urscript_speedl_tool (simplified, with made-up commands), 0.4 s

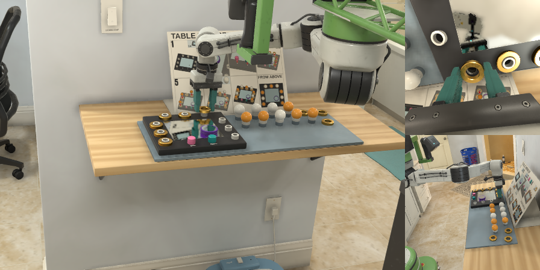R 43 668 1691, 0 100 0, -96 0 -29, 41. Base. Camera 730, 2 41 91, 100 -5 0

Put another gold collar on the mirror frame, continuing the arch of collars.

speedl(in_tool([0.001, 0.001, 0.035, 0.00, 0.00, 0.00]), a=5)
rq_move(171)
set_base([0.000, 0.000, 0.000])
